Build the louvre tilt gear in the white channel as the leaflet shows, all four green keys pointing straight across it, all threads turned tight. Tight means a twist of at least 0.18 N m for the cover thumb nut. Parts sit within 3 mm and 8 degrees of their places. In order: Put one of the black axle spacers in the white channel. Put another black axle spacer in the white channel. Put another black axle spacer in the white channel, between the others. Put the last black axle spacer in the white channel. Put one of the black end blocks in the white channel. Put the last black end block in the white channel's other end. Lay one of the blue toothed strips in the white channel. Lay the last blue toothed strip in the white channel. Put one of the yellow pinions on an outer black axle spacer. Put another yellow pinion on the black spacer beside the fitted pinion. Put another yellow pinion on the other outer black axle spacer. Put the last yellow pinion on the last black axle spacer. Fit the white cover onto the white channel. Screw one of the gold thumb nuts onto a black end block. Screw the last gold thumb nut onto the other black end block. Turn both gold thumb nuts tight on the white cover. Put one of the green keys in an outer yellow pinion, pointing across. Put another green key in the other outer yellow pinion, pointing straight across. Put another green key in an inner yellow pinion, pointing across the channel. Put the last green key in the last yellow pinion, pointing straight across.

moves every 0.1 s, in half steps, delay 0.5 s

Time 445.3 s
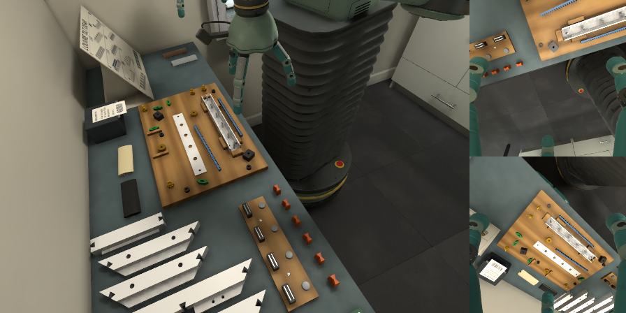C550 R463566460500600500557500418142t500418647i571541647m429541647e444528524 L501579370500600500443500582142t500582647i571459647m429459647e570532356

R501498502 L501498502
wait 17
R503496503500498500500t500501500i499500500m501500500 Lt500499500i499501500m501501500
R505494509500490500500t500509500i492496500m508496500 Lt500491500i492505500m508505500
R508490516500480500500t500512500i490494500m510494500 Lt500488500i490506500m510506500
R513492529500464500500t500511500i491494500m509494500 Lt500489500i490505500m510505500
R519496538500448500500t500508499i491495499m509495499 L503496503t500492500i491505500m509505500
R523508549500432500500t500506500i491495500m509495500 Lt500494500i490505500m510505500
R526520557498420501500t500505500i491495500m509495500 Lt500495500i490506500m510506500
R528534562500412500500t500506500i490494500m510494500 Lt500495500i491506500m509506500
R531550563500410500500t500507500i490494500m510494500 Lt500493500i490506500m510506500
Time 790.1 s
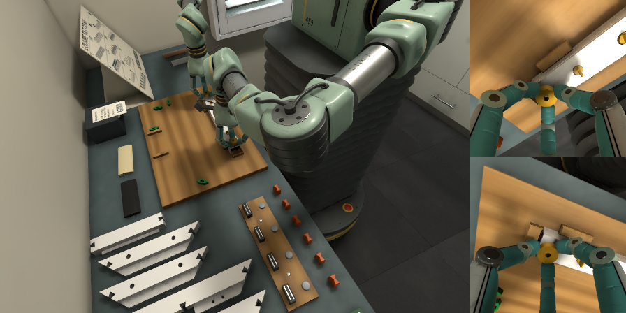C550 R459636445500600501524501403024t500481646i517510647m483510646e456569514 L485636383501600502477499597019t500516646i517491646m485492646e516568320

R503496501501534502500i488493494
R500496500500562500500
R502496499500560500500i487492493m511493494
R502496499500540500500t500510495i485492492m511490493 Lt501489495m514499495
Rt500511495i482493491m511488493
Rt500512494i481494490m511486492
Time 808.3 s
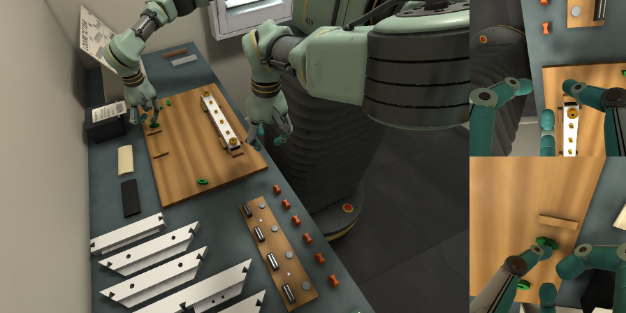C550 R414637414500600500400500493011t500498648i516509608m484510608e449566475 L507615363500600500434500424041t500529647i525486647m475486647e539532304

hold
hold
hold
Rt500499500m500500501
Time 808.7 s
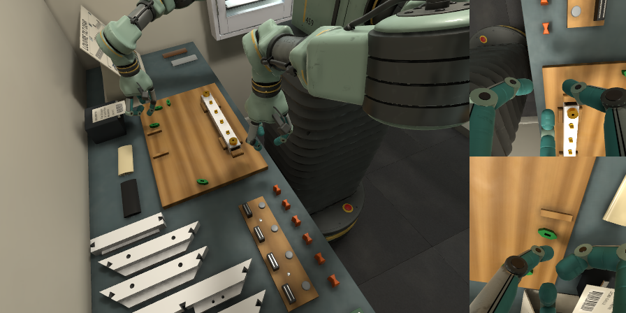C550 R414629414500600500400500493009t500500647i516509608m484510608e448560476 L508615363500600500434500424041t500529647i525486647m475486647e539532304

Rt500488504i503502511m497502511
Rt500461508i518510531m483510531
Rt500441505i540523537m460523537
Rt500436497i549528526m452528526
Rt500455493i535520510m465520510
Rt500475492i520512499m480511499
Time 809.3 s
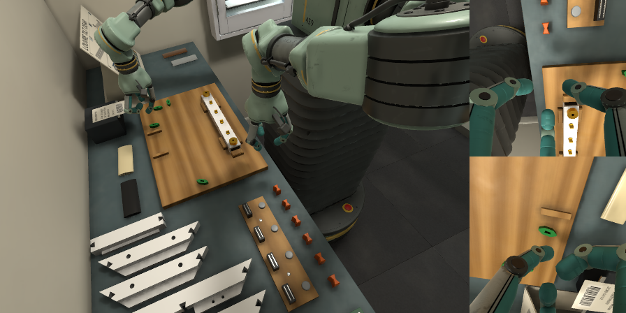C550 R414628414500600500400500493009t500500647i516509608m484510608e448559476 L508615363500600500435500424041t500529647i525486647m475486647e539532304

Rt500490496
Rm496502499
R503494503500498500500t500504500i497498500m503498500 L500496500t500496500i496502500m504502500
R507482506500494500500t500515500i490494500m511494500 L489492498500496500500t500495500i495503500
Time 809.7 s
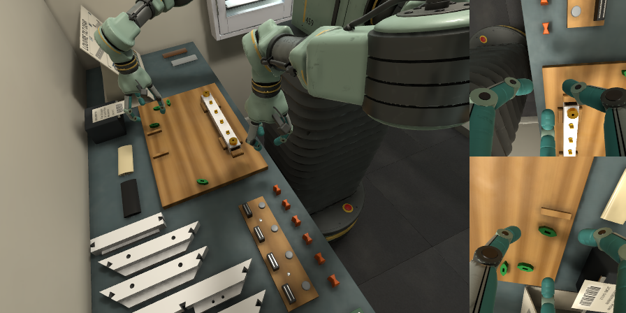C550 R414628414500600500400500493100t500443654i551529647m449530647e448559476 L508615363500600500435500424041t500529647i525486647m475486647e539532304

R514468514501484502500t500513500i490494500 L473488495500490500500t500495500m504502500
R528456530501464502500t500509499i491495499m509495499 L448490492498482501500t500499499i498501499
R546452547500442500500t500505500i491495500m509495500 L424496486498474501500t500495498i493504497m507504497
R567454569500416500500t500504500i490494500m510494500 L397504482500466500500t500498500i497502499m502501499
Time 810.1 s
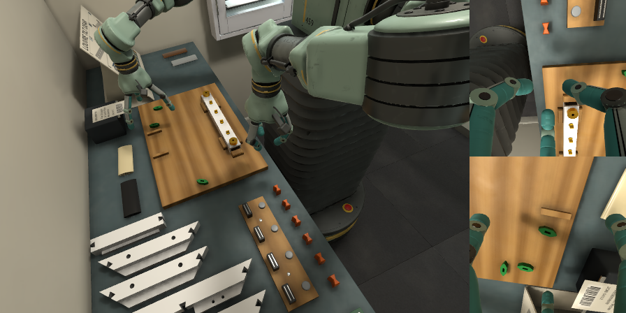C550 R414628414500600500400500493142t500418647i570541647m430540647e448559476 L508615363500600500435500424041t500529647i525486647m475486647e539532304

R581456585500394500500t500505500i490494500m510494500 L378514478500458500500t500494498i492504497m507504497
R595462597500378500500t500506500i490494500m510494500 L364528475500454500500t500491497i489506495m511506495
R601468603501368497500t500507500i490494500m510494500 L362540474498452501500t500500501i500500501m500500501
R607476607501364497500t500508500i490494500m510494500 L373554476499456503500t500505502i507496503m495497503
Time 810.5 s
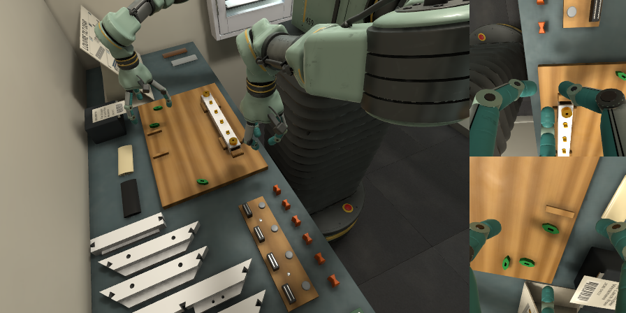C550 R415625415500600500401500488122t500432647i560535647m440535647e448557479 L505614362500600500437500423032t500524646i521488647m479488647e538531305

R608482609502362499500t500509500i490494500m510494500 L392564479499462503500i509495504
R607486607502362499500t500509500i490494500m510494500 L421568483499472503500t500503501
R606490605502366499500t500509500i489494500m510494500 L446568486499480503500
R596492596502376499500t500511500i489494500m511494500 L469558492
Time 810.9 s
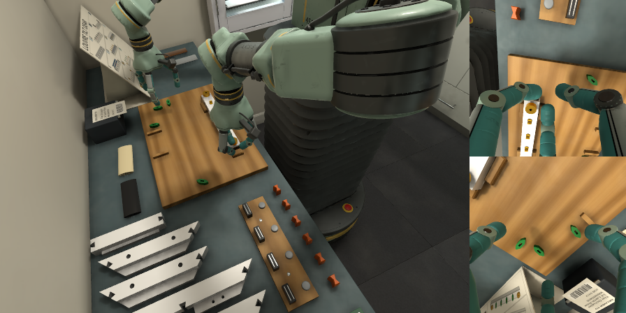C550 R427617428499600500422499438098t500439647i548528647m453527647e449555495 L486616358501600500455500411016t500517644i512493643m486492643e530533309

R588496586502388499500t500512500i489494500m511494500 L485546495501494502500
R575500572502404499500t500512500i489494500m511494500 L495528498
R564504561502420499500t500513500i495497500m505497500
R548504546502438499500t500513500i495497500m504497500
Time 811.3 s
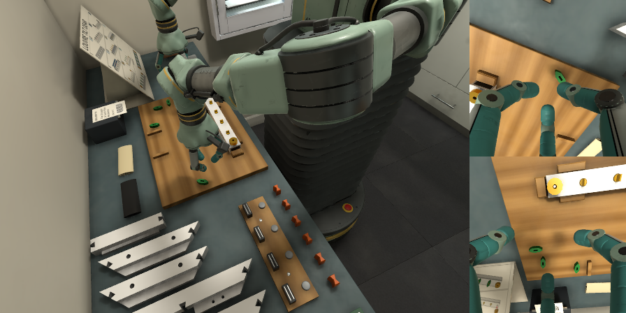C550 R443614445499600499485499401074t500449647i536521647m464521647e455556515 L467626355501600500476500403027t500522646i518489646m482490646e520541316

R536506533502456499500t500504499i498499499m502499499
R522504519502474499500t500504498i492495497m508495497
Rt500504500i499499500m501500500
Rt500505499i496498499m503498499
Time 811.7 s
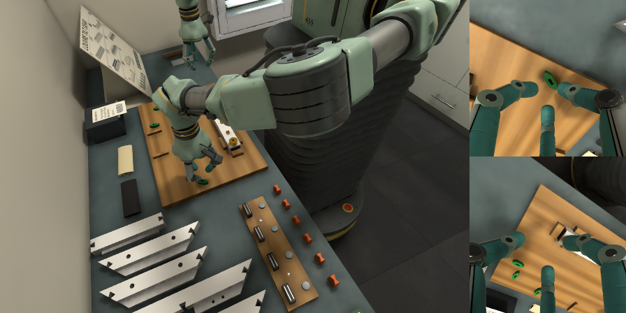C550 R456614458499600499542500409049t500461647i525515647m475514647e463559530 L463634354500600500481500402027t500522646i519489646m482489646e517548318

Rt500508498i492496497m507496497
Rt500502501i502501501m498501501
Rt500502500i499499500m501499500
Rt500498501i506503502m494503502
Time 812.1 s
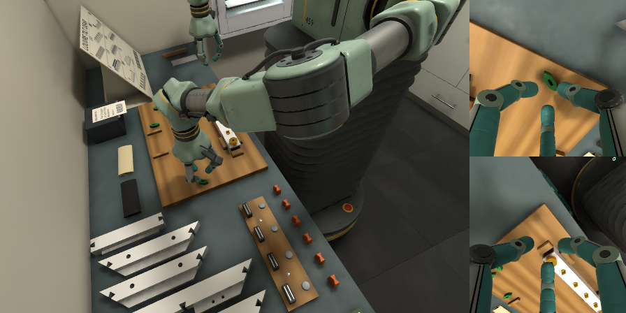C550 R463615466499600500570500428033t500473647i519511646m480511646e467560536 L463635354500600500481500402027t500522646i519489646m482489646e517548318

hold
R501498497m497502501
R503498497t500499501 L503498497
R503498497
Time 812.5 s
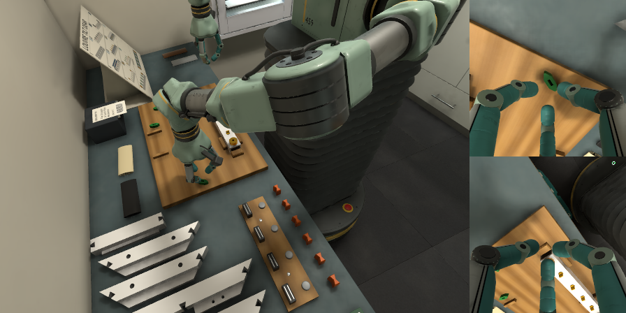C550 R464615466500600500572500430018t500480645i513508644m486508644e468560536 L463635354500600500481500402027t500522646i519489646m482489646e517548318

hold
hold
hold
L504508499
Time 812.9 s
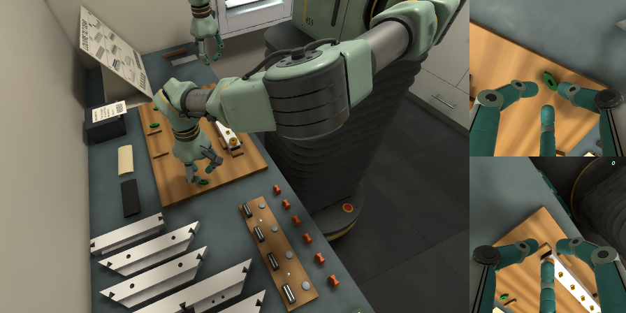C550 R464615466500600500572500430026t500478646i518510646m482510646e468560536 L463635354500600500481500402027t500522646i519489646m482489646e517548318

L503518497
L503528497500498500500
L503530497
L504526499
L502520499
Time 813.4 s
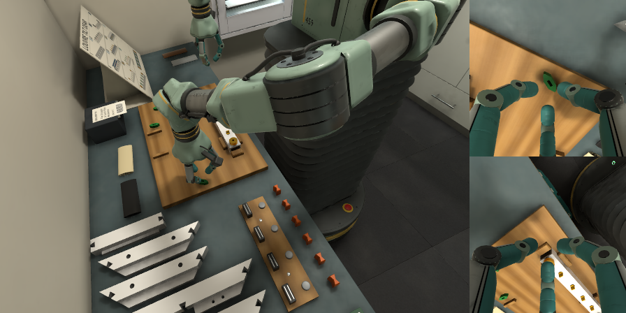C550 R464615466500600500572500430028t500478647i518511646m481511646e467560536 L463635353500600500481500402027t500522646i519489646m482489646e518548318

L503514501
L503508501
hold
hold
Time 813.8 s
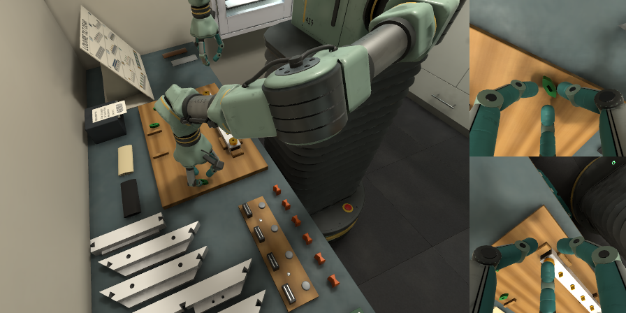C550 R464615466500600500572500430028t500478647i518511646m481511646e467560536 L463639353500600500482500402027t500522646i519489646m482489646e517551318

hold
hold
L502500499t500495500i496502500m504502500
L504502499
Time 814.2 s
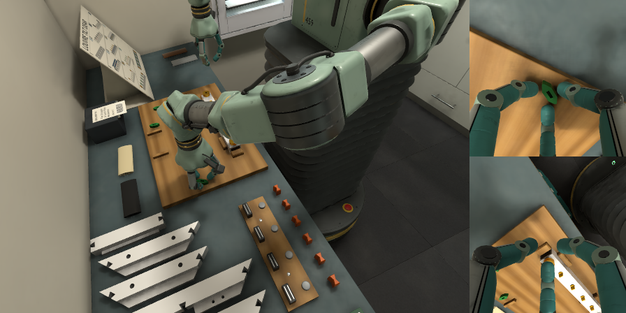C550 R464615466500600500572500430028t500478647i518511646m481511646e467560536 L463642353500600500482500402027t500522646i519489646m482489646e517553318

Lt500495500i496502500m504502500
Lt500495500i496503500m504502500
Lt500495500i496503500m504502500
L502498499t500501500i498501500m502501500
Lt500497499i496502498m504503498
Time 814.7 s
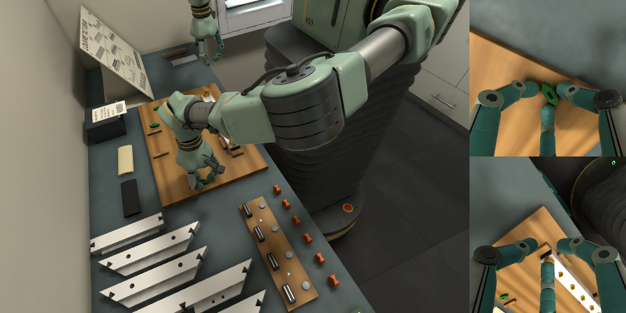C550 R464615466500600500572500430028t500478647i518511646m481511646e467560536 L463642353500600500482500402026t500521646i518489647m482490646e517554318

L502498499t500496497i495503496m505504496
L503484501t500494498i494504497m505504497
L505468507500498500500
L512452521500492500500
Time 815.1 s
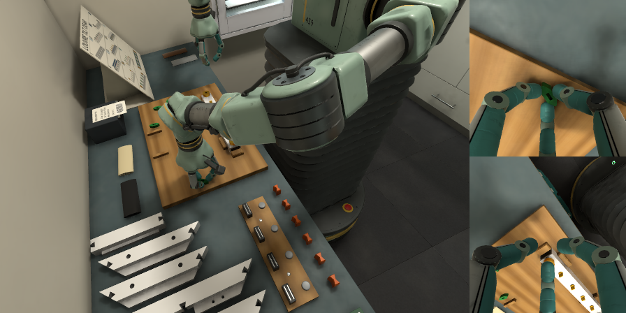C550 R464615466500600500572500430028t500478647i518511646m481511646e467560536 L463643353500600500482500402016t500515647i514492647m486491647e517554318

L520442542500482500500i496503498
L534442573500470500500
L543446597500460500500
L553456617500452500500
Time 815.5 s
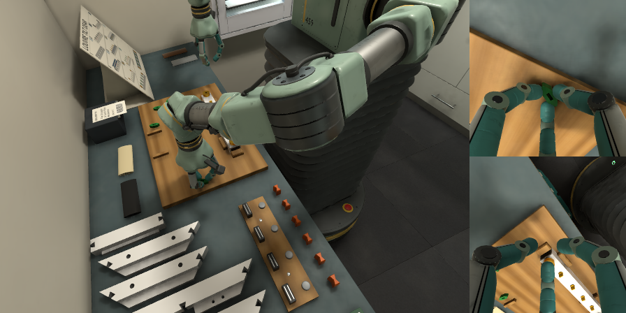C550 R464615466500600500572500430028t500478647i518511646m481511646e467560536 L463642353500600500482500402015t500515647i513492646m487492646e517554318

L557466626500448500500e459438567
L556476624500450500500
L552486613500452500500
L545494596500460500500
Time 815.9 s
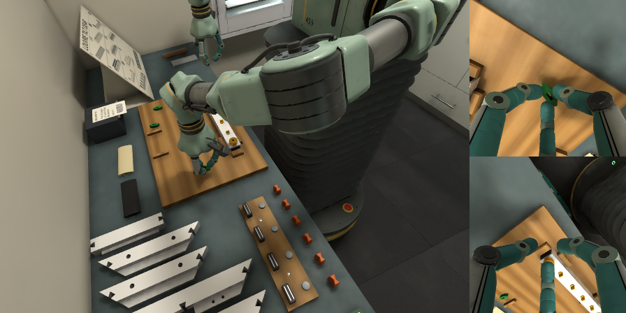C550 R464615466500600500572500430028t500478647i518511646m481511646e467560536 L466634361500600500492500400015t500515647i513492646m487492646e516547319

L538500578502466499500
L531506559502474499500
L522508541502482499500
L514506525
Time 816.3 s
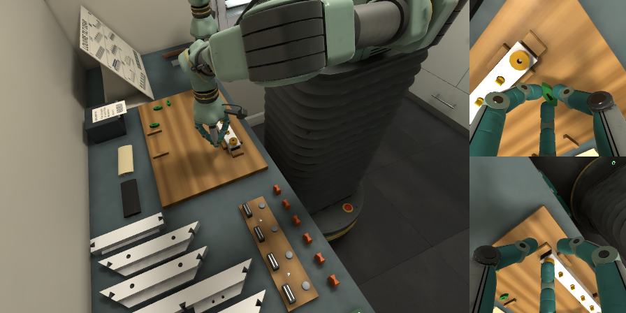C550 R464615466500600500572500430028t500478647i518511646m481511646e467560536 L473629378500600500516500401015t500515647i513492646m487492646e511537328

Lt500494497i496504498m504504498
hold
hold
hold
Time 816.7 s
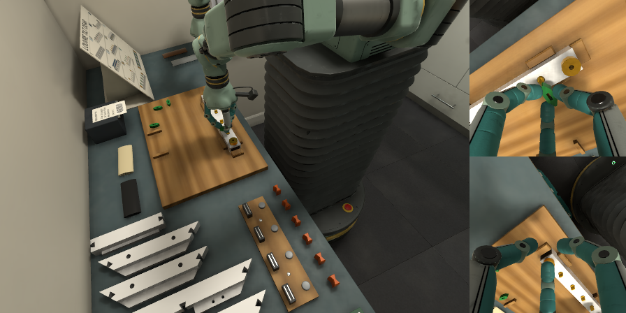C550 R464615466500600500572500430028t500478647i518511646m481511646e467560536 L479629393500600500537500407015t500515647i513492646m487492646e506532338

L502510499496500500500
L500520500492500501500
L500520500
L500512500494500500500
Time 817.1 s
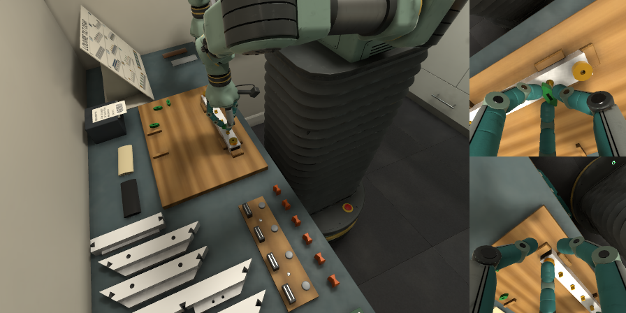C550 R464615466500600500572500430028t500478647i518511646m481511646e467560536 L480630395500600500540500408015t500515647i513492647m487492646e504533341

L502508499
L504506499
L504508499
L502508499
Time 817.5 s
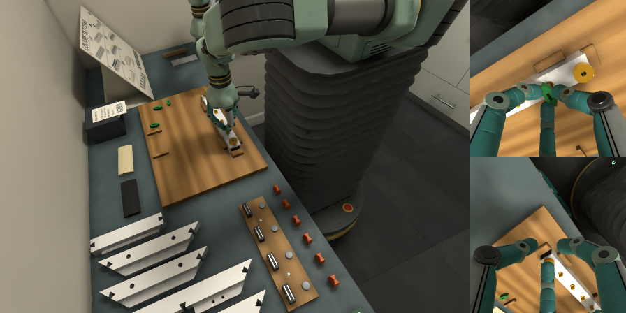C550 R464615466500600500572500430028t500478647i518511646m481511646e467560536 L480632395500600498540498408015t500515647i513492647m487492646e503533342

L502508499
L502508499
hold
L504502499
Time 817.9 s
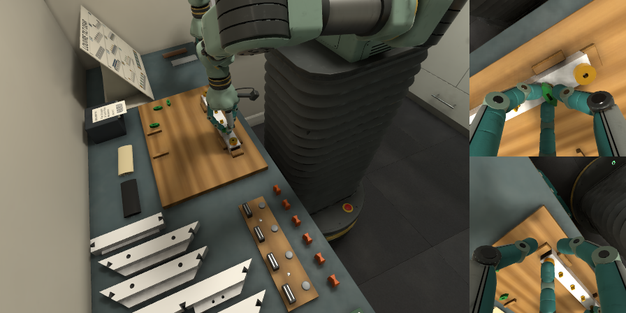C550 R464615466500600500572500430028t500478647i518511646m481511646e467560536 L480633395500600496540496408015t500515647i513492647m487492646e502534344

hold
hold
hold
L502498499t500497499i498502499m502502499
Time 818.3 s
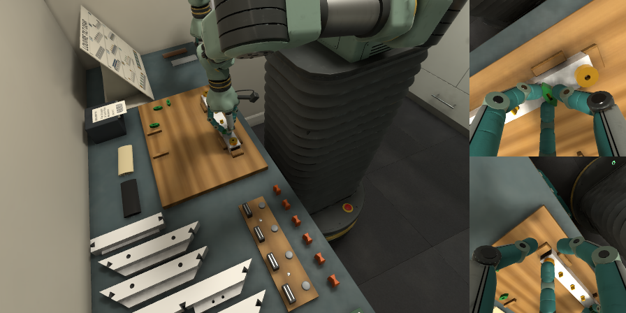C550 R464615466500600500572500430028t500478647i518511646m481511646e467560536 L480635395500600496540496408015t500515647i513492647m487492646e502536344

Lt500499500i499500500m501500500
Lt500502500i501499500m499499500
Lt500503500i503499500m497499500
Lt500504500i504498500m496498500
Lt500504500i504498500m496498500
hold
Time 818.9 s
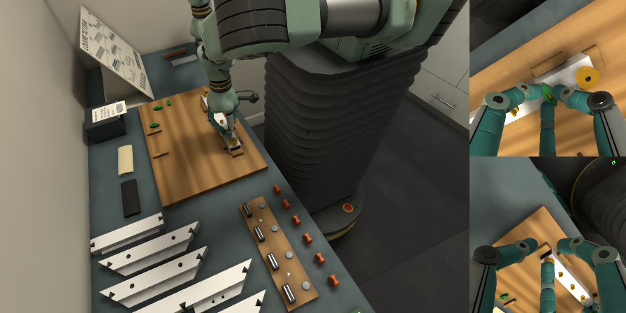C550 R464615466500600500572500430028t500478647i518511646m481511646e467560536 L480635395500600496540496408015t500515647i513492647m487492646e502536344

hold
Li501500500m499500500
hold
R496494495500502500500e497510497 L504490499
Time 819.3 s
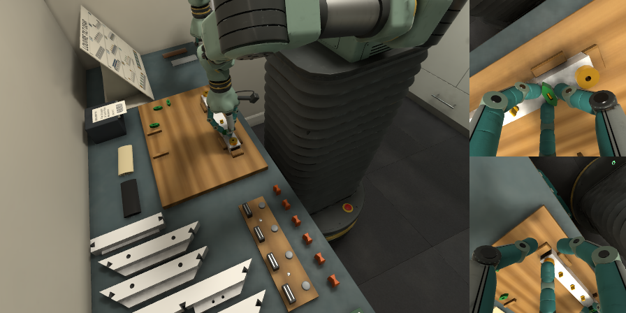C550 R464615466500600500572500430028t500478647i518511646m481511646e467560536 L480636395500600496540496408020t500518647i515491647m485491646e502536344

R485490489500504500500 L504474499
R465488477500510500500 L506454493500502500500
R445490467500516500500 L512432487500504500500
R423494454500524500500 L528420468502512499500
R401500443500530500500 L549414443503520501500
R385508433501536502500 L569422418504528500500
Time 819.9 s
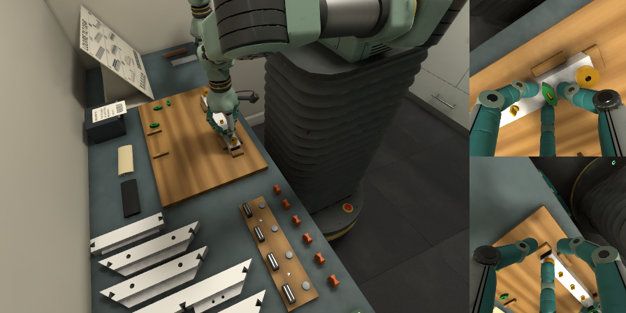C550 R464615466500600500572500430028t500478647i518511646m481511646e467560536 L480635395500600496540496408026t500521647i518489647m482489646e502536344

R373516424501540502500 L586434399504532500500
R368526422501540502500 L592452394504534499500
R368536424499540503500 L589468398504534499500
R379546430499536503500 L581482409504532499500
